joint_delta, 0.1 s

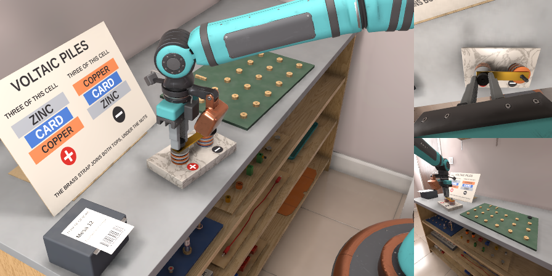R joints -43 9 99 0 71 -157, 554 461 84, 0 0 -100, 35 -94 0, 24. Camera -182 1039 775, 60 -54 -59, -67 -75 1

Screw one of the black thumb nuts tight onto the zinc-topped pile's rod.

R500501500500500782476
